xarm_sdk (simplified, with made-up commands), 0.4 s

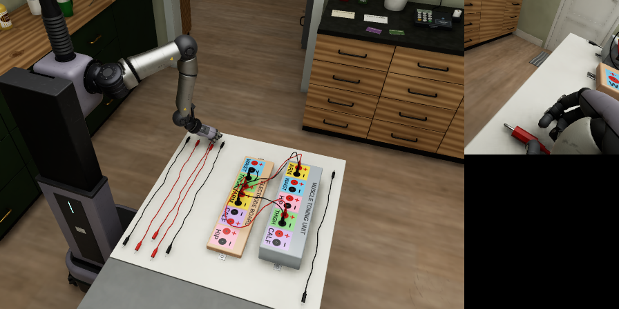R 322 -420 15, 47 0 -88, 1 -100 0, 10, tips 15 24 90, 15 55 92, 5 37 62, -8 34 55. Base. Camera -890 -952 1185, 68 25 -69, 35 -94 1
arm.set_servo_cartesian([322.0, -419.6, 15.3, 179.8, -28.2, 0.8])
arm.set_gripper_position(101)
arm.move_thumb(14.7, 23.7, 90.5)
arm.move_index(15.0, 55.2, 91.7)
arm.move_middle(5.0, 36.6, 62.0)
arm.move_ring(-8.3, 33.7, 55.2)
base.move(0.0, 0.0, 0.0)

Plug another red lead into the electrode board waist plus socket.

arm.set_servo_cartesian([327.9, -419.4, -0.7, 179.8, -28.2, 0.7])
arm.set_gripper_position(103)
arm.move_thumb(14.9, 23.7, 90.6)
arm.move_index(14.2, 55.8, 92.1)
arm.move_middle(5.0, 36.6, 62.1)
arm.move_ring(-8.3, 33.9, 55.1)
base.move(-0.1, -0.1, 0.0)
